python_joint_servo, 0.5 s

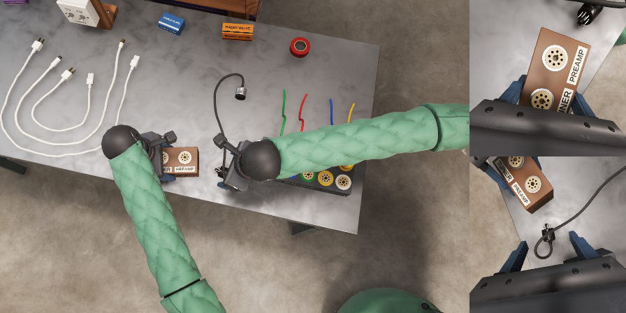R joints 84 4 -92 71 71 -67 -145, 905 256 80, 31 22 -93, 58 -81 0, 82. L joints 71 28 -58 39 81 -97 72, 1021 379 20, -16 -32 -94, -90 44 0, 78. Torso joints 618. Camera 717 365 967, 23 -15 -96, -54 -84 1
right.servo_j([1.459, 0.063, -1.608, 1.246, 1.247, -1.168, -2.524])
right.gripper.move(0.082)
left.servo_j([1.233, 0.485, -1.012, 0.688, 1.416, -1.687, 1.255])
left.gripper.move(0.078)
torso.move(0.618)

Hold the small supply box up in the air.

left.servo_j([1.173, 0.492, -0.847, 0.632, 1.581, -1.687, 1.411])
left.gripper.move(0.077)
